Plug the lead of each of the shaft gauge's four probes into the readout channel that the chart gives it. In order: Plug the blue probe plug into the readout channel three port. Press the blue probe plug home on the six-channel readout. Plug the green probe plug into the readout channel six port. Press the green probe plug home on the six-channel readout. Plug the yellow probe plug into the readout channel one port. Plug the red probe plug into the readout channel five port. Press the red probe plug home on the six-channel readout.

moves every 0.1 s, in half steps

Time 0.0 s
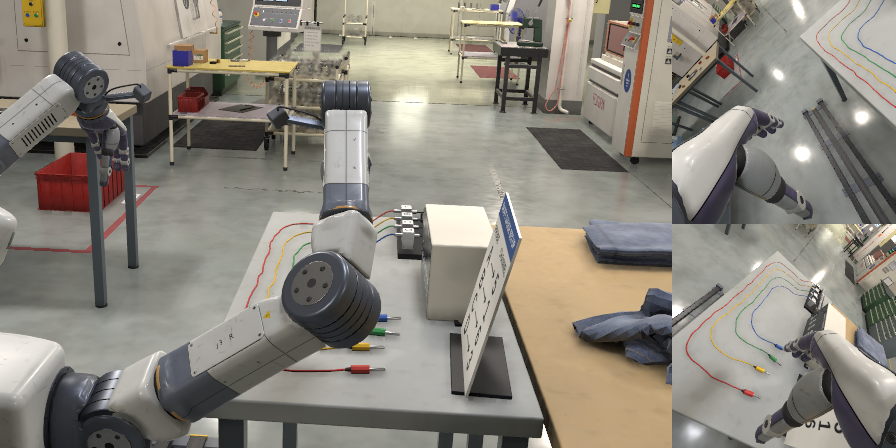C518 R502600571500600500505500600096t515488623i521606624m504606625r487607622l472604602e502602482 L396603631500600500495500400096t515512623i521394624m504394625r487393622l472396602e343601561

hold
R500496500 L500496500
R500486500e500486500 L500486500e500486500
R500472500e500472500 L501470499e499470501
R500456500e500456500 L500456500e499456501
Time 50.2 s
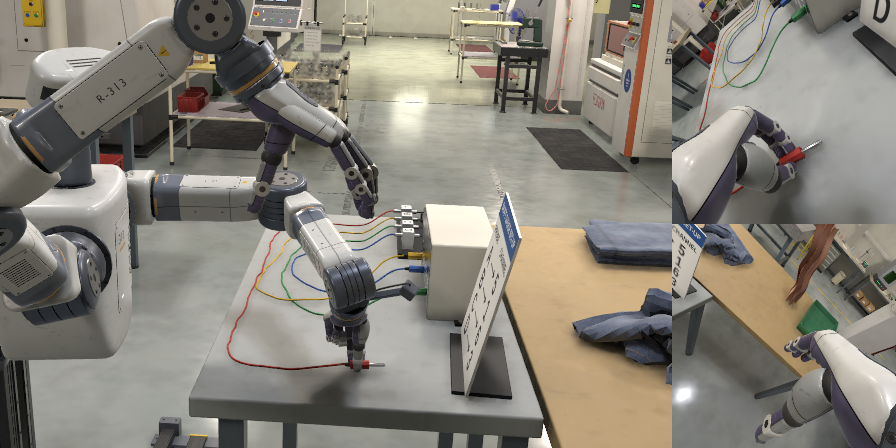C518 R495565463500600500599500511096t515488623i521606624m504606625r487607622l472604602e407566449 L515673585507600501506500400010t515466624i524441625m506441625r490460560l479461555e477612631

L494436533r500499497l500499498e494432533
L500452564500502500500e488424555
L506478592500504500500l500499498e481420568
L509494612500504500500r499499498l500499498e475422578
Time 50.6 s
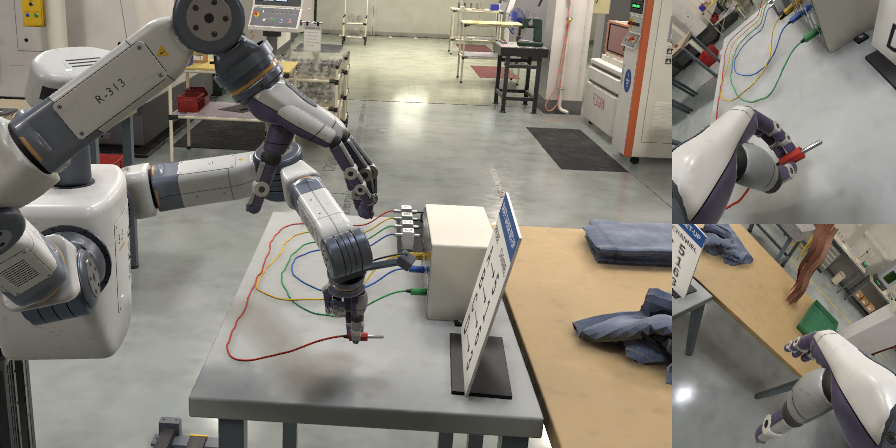C518 R495565463500600500599500511096t515488623i521606624m504606625r487607622l472604602e407566449 L514664592507600501505500400010t515466624i524441625m506441625r491459558l479460553e475599639

L511498616499504501500e473444583
L511498616500504503500e473470588
L511498616501504501500t501483495r500498499l500499499e472486590
L512500614501504499500e468492588
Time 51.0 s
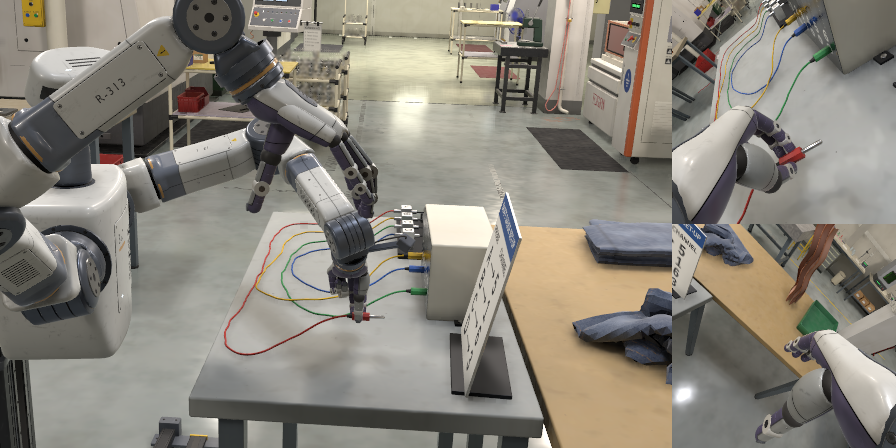C518 R495565463500600500599500511096t515488623i521606624m504606625r487607622l472604602e407566449 L516664614507600500502500400010t515466624i524441625m506441625r490458556l478459552e470591656

L512500614500506500500e465494586
L512500617e461496584
L509498614500504500500e459496577
L509500614501504499500
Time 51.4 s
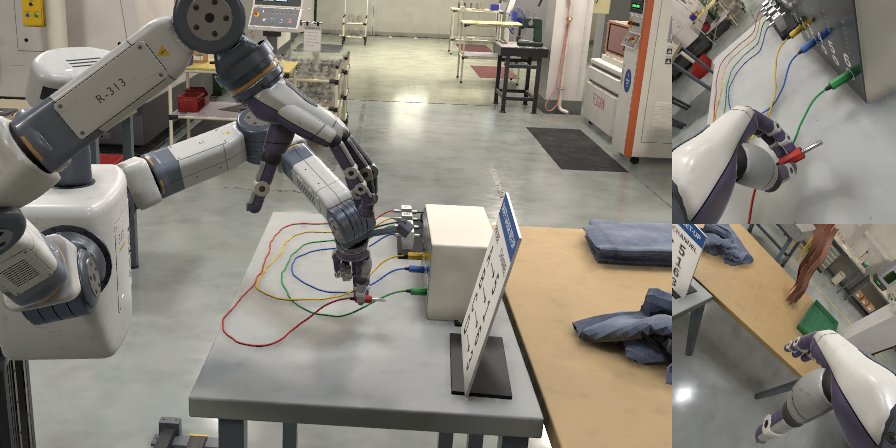C518 R495565463500600500599500511096t515488623i521606624m504606625r487607622l472604602e407566449 L518664636507600500499500400010t514466624i524441625m506441625r490457556l478458551e463590672

L511500613501506499500
L512500612
L512498603500504500500
L509498583
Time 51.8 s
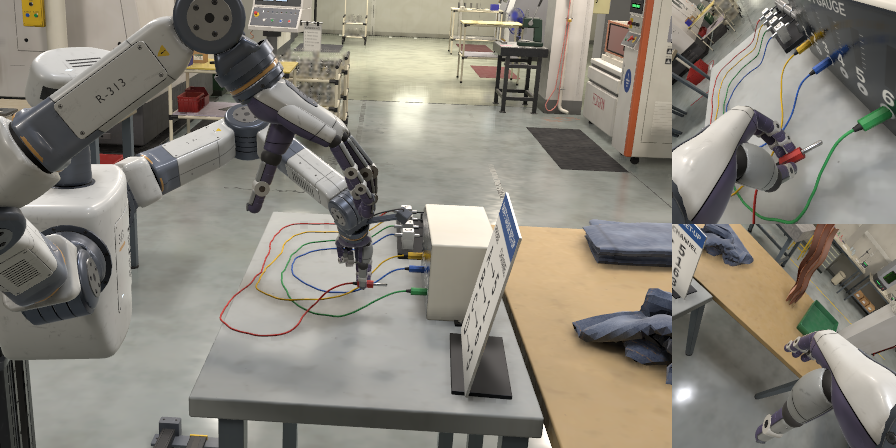C518 R495565463500600500599500511096t515488623i521606624m504606625r487607622l472604602e407566449 L519664657507600500496500400010t514466624i524441625m506441625r490457556l478458551e454591684

L505498561500502500500
L502500532
hold
hold
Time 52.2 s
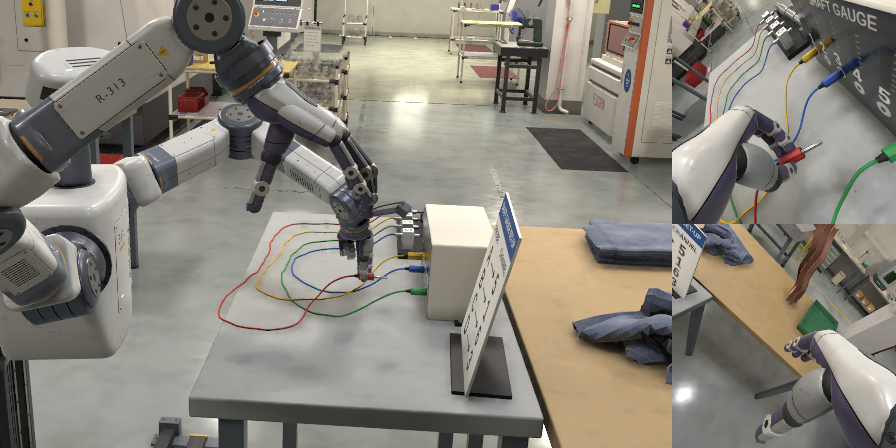C518 R495565463500600500599500511096t515488623i521606624m504606625r487607622l472604602e407566449 L520664667507600499495500400010t514466624i524441625m506441625r490457556l478458551e451592688

hold
L523504497
L545508496
L572512494503498500500
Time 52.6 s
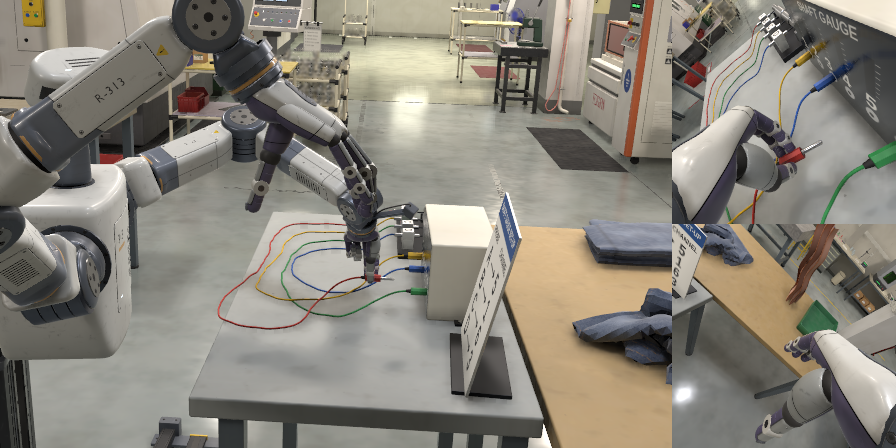C518 R494565463500600500599500511096t515488623i521606624m504606625r487607622l472604602e407566449 L525665667507600499495500400010t514466624i524441625m506441625r490457556l478458551e453593686

L581512494503496500500
L575508494
L559504496
L542500496
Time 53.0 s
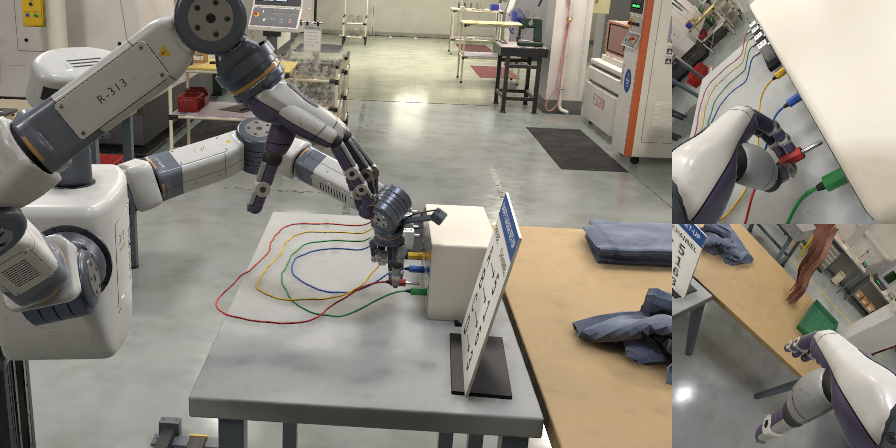C518 R495565463500600500599500511096t515488623i521606624m504606625r487607622l472604602e407566449 L537666666506600500497501400010t514466624i524441625m506441625r490457556l478458551e461597677

L532500498
L527500498
L524500498
L517500497
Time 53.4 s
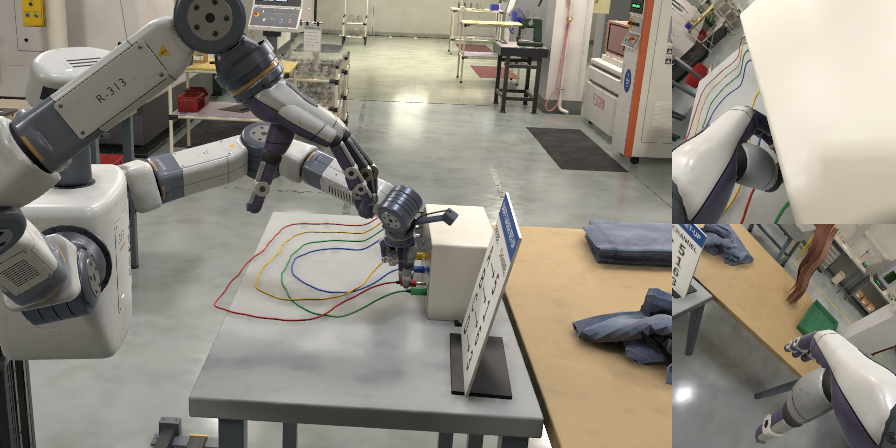C518 R495565463500600500599500511096t515488623i521606624m504606625r487607622l472604602e407566449 L543666666507600500497501400010t514466624i524441625m506441625r490457556l478458551e465599673

L507500498
hold
hold
hold
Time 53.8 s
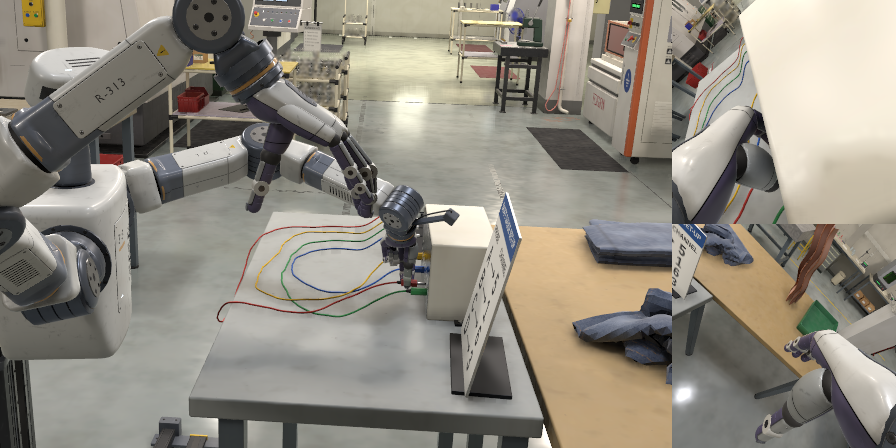C518 R495565463500600500599500511096t515488623i521606624m504606625r487607622l472604602e407566449 L544666666507600501497501400010t514466624i523441625m506441625r490457556l478458551e465599672

hold
Lt503479492i498511496m499509496
Lt505469486i497516494m499514493r500500501
L504500499t505468485i497517494m499515493
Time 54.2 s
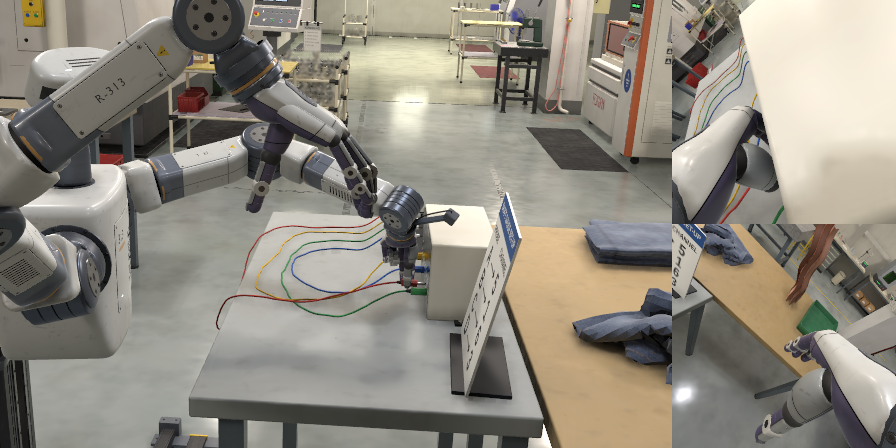C518 R495565463500600500599500511096t515488623i521606624m504606625r487607622l472604602e407566449 L544666666507600501497501400009t514465624i523441625m506441625r490457556l478458551e465599672

Li498518493
L507500498499498499500t505468485r500500499e507496490
L508500497
L513500496500498500500
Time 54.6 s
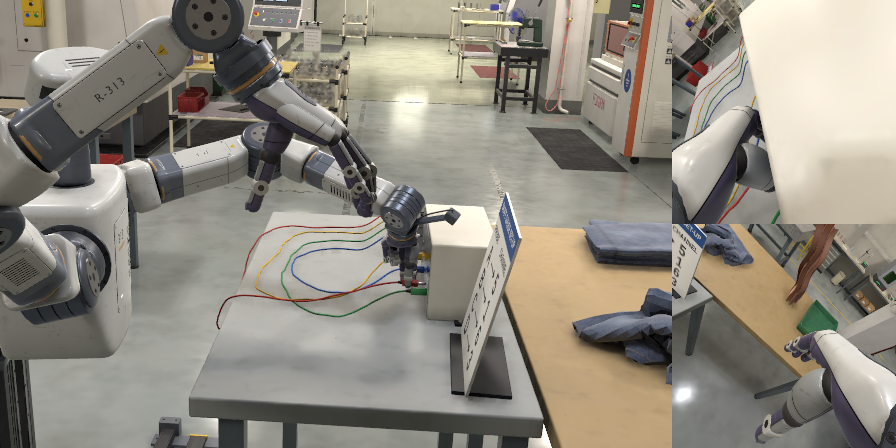C518 R494565463500600500599500511096t515488623i521606624m504606625r487607622l472604602e407566449 L545666666507600500498500400009t514465624i526442626m505441625r490457556l478458551e466599671

L513500496500498500500
L510500496500496500500
L510500496
L510500496
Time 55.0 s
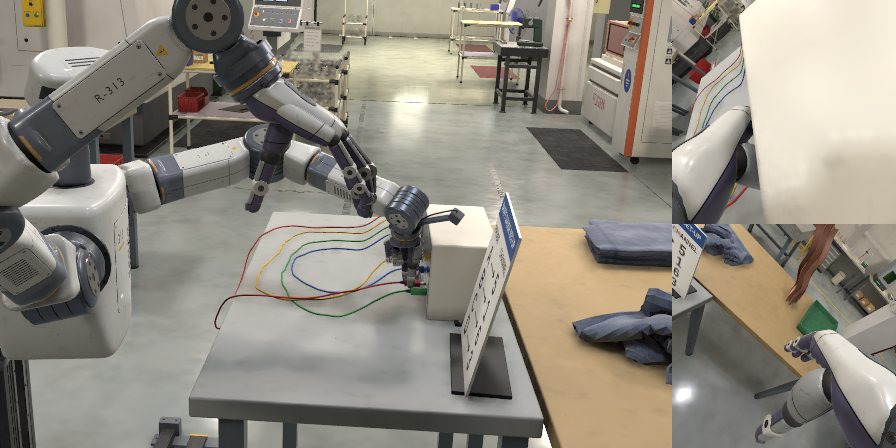C518 R494565463500600500599500511096t515488623i521606624m504606625r487607622l472604602e407566449 L546666666507600501500501400009t513465624i526442626m505441625r490457556l478458551e467600669

L513500496t506468485m500516492
L514500494
L515500495
L517500494t508468484i494517492
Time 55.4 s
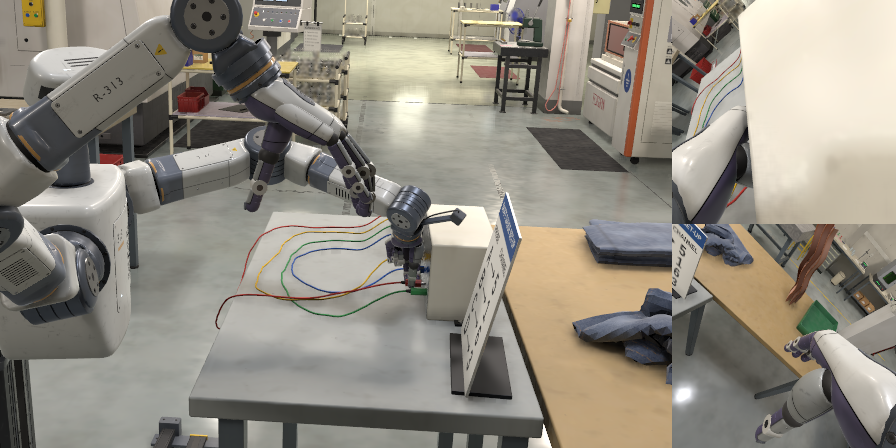C518 R494565463500600500599500511096t515488623i521606624m504606625r487607622l472604602e407566449 L546666666506600501501501400009t513465624i526442626m506441625r490457556l478458551e467600668

hold
L517500494500500497500
L517502494
L517502494
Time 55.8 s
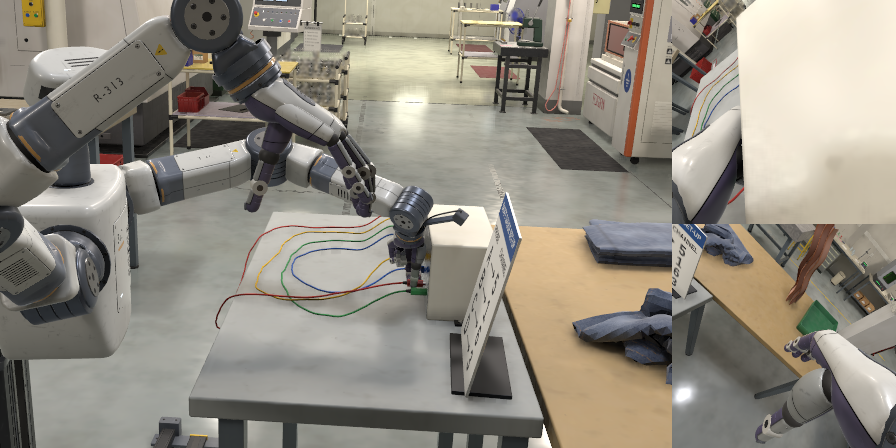C518 R494565463500600500599500511096t515488623i521606624m504606625r487607622l472604602e407566449 L548666666507600501501501400009t512464624i523442625m506441625r490457556l478458551e468601667

L515500495
L514500497
L515500495t510468485i498519492
L517500494
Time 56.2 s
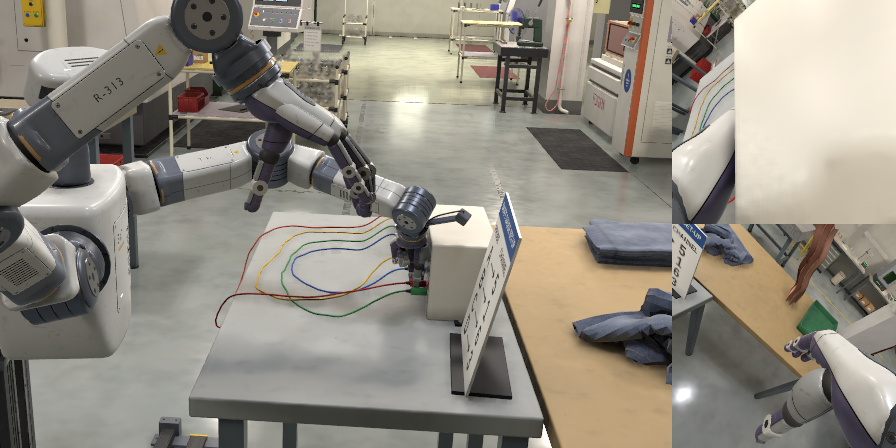C518 R494565463500600500599500511096t515488623i521606624m504606625r487607622l472604602e407566449 L549666666507600501501501400008t513465624i525442625m506441625r490457556l478458551e469601665

L518500495
L520500494
L523500494t507468485i494516493m499515492
hold
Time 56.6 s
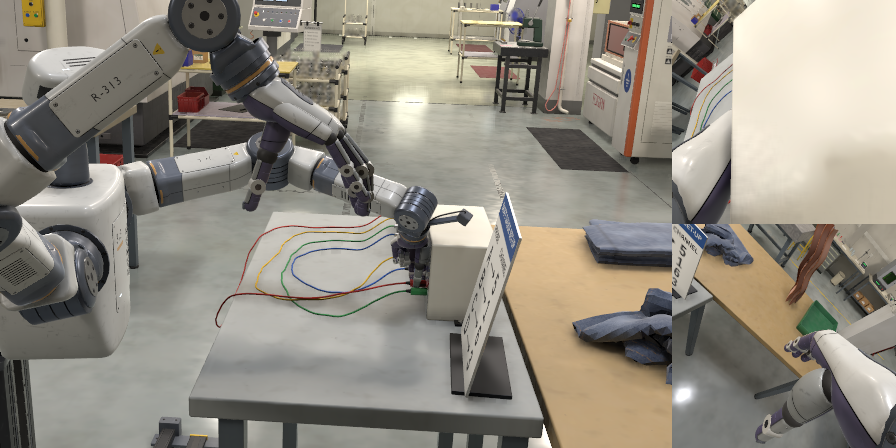C518 R494565463500600500599500511096t515488623i521606624m504606625r487607622l472604602e407566449 L549666666506600501502501400008t511465624i526442625m506441625r490457556l478458551e470602664

hold
hold
L507500496
L497500497
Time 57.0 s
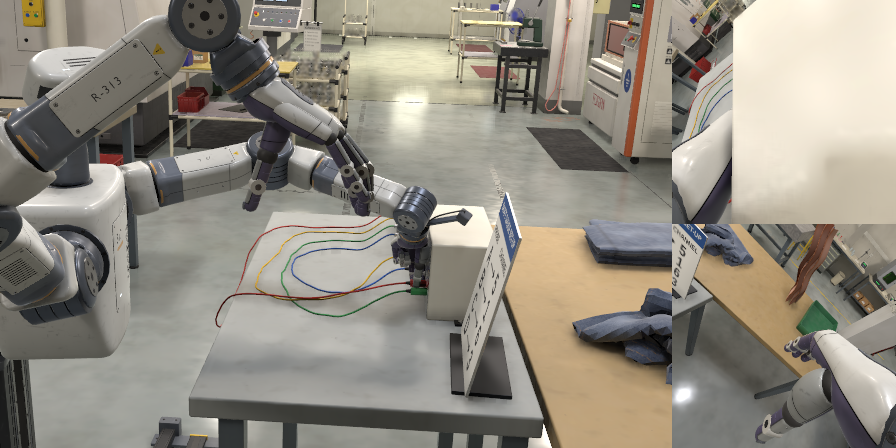C518 R494565463500600500599500511096t515488623i521606624m504606625r487607622l472604602e407566449 L550666666508600501501501400008t510464624i524442625m505440625r490457556l478458551e469602665

L491500497
Lt506475490i497513495m500512494
Lt501491497i499505498m500504498
L500500497t499501500i500499500m499499500
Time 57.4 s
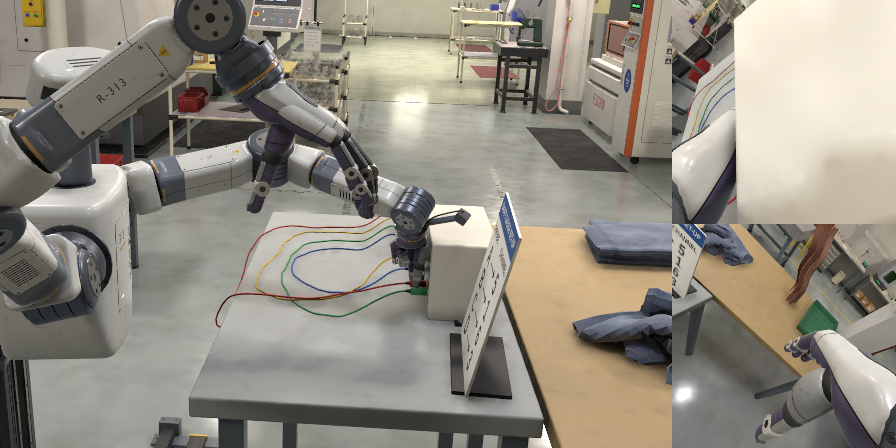C518 R495565463500600500599500511096t515488623i521606624m504606625r487607622l472604602e407566449 L549666665508600501501501400010t512465624i525440626m506439625r490457556l478458551e468601667

Lt499503500i500497500m499497500
L499498499t499505500i500496500m499496500
L486488500t501508500i500493500m500493500r500502504l500502503
L473474502t503507501i499494500m501494500l500501503
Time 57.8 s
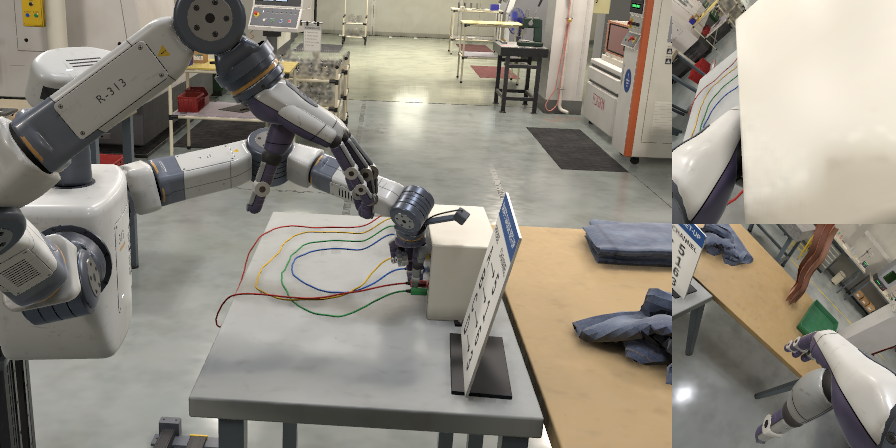C518 R495565463500600500599500511096t515488623i521606624m504606625r487607622l472604602e407566449 L548665665507600501501501400024t512472624i525434626m505433625r490458558l478459552e468601667

L452458504m501498500r500502507l500501503e468458542
L434452505500502500500t502505500i499496500m501497500l501502504e457448553
L417460506499504501500r500500504
L407474507499506501500t501504500i500496500m500496500r500500502l501501503
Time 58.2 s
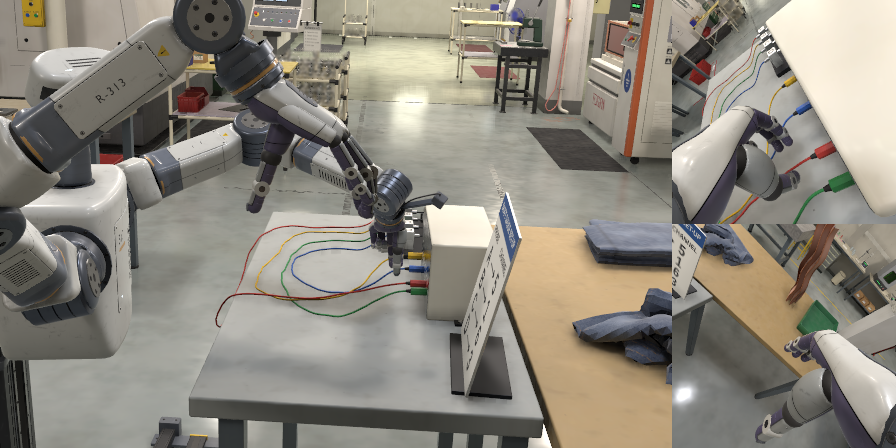C518 R495565463500600500599500511096t515488623i521606624m504606625r487607622l472604602e407566449 L535657666508600501499501400033t514477624i523429626m506429625r490460564l479461557e461593676

L405484509499506501500t501505500i500495500m500495500r500500502
L411488509499506501500t501505500i500495500m500495500l500500502
L428492506500506503500m500496500r500500501
L449496504t500502500
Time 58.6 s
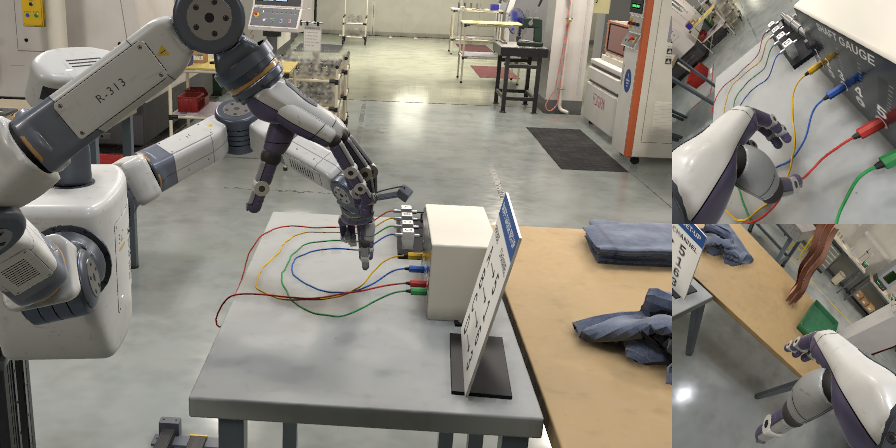C518 R495565463500600500599500511096t515488623i521606624m504606625r487607622l472604602e407566449 L519655667507600500495500400044t515482624i524424626m506424625r490460566l478461559e450590688

L473498502
hold
L497500500500500500500
L500500500e499492499
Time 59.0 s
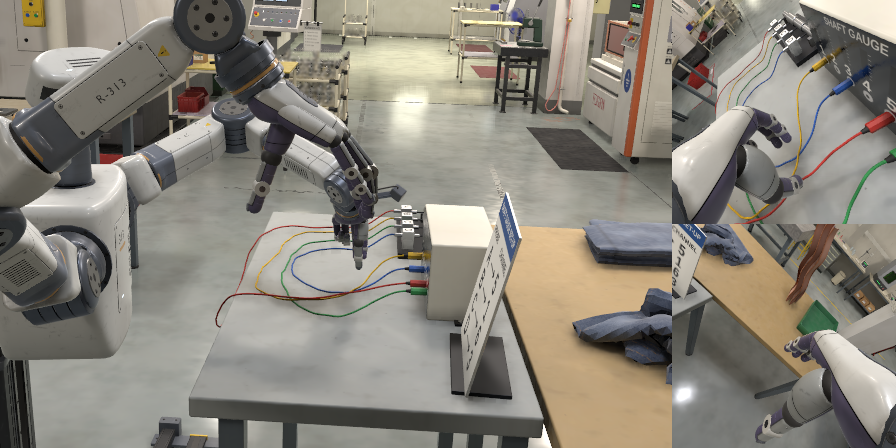C518 R495565463500600500599500511096t515488623i521606624m504606625r487607622l472604602e407566449 L517655667507600500494501400045t515483624i524424626m506423625r490460566l478461559e447589690

hold
hold
hold
hold
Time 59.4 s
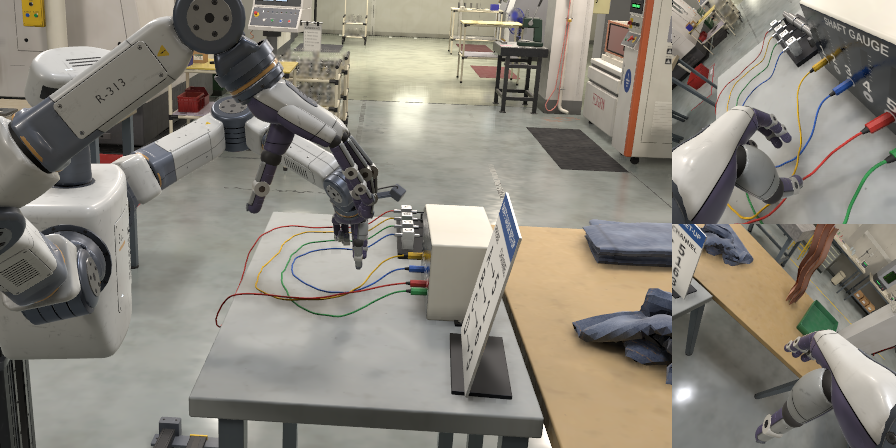C518 R495565463500600500599500511096t515488623i521606624m504606625r487607622l472604602e407566449 L517655667507600500494501400045t515483624i524424626m506423625r490460566l478461559e447588690

hold
hold
hold
hold
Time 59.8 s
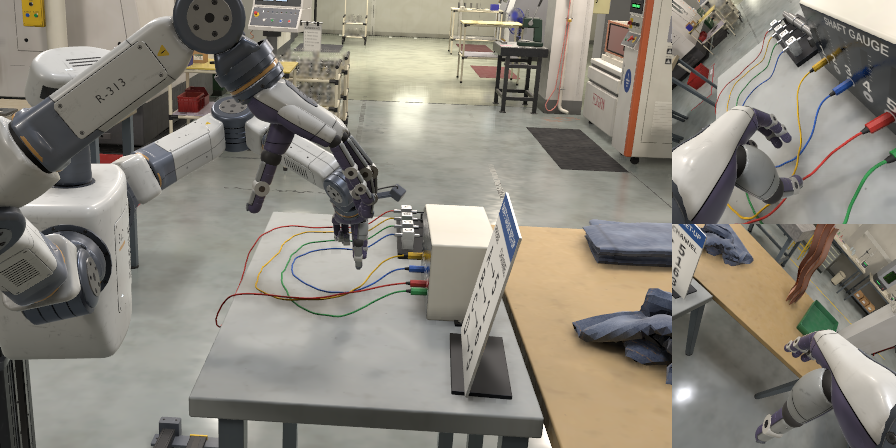C518 R495565463500600500599500511096t515488623i521606624m504606625r487607622l472604602e407566449 L517655667507600500494501400045t515483624i524424626m506423625r490460566l478461559e447588690

hold
hold
hold
hold
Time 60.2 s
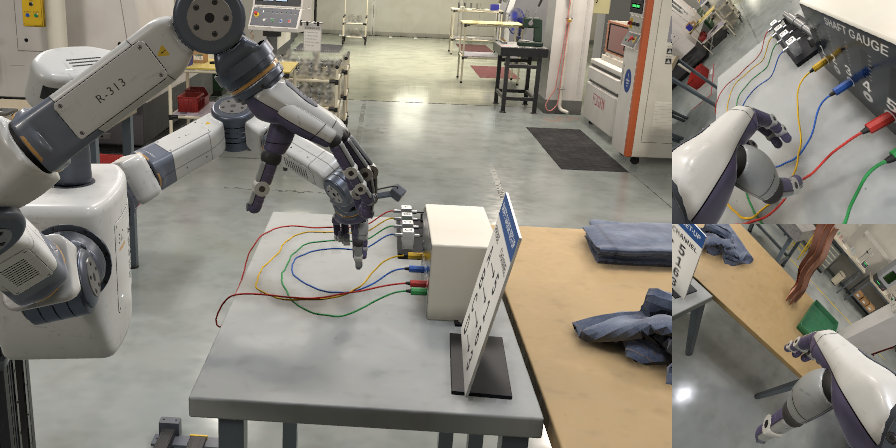C518 R495565463500600500599500511096t515488623i521606624m504606625r487607622l472604602e407566449 L517655667507600500494501400045t515483624i524424626m506423625r490460566l478461559e447588690

done
